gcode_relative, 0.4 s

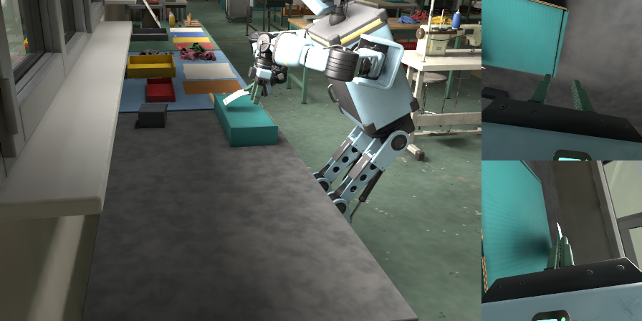R 490 -9 156, 81 54 -21, 24 1 97, 0. L 513 249 195, 24 0 -97, 2 100 1, 42. Base. Camera 893 1990 710, -17 -90 -40, -98 18 2

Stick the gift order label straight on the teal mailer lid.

T1 G91 G1 X-36.9 Y6.9 Z-5.3 A0.6 B-0.3 C0.5 S0.0
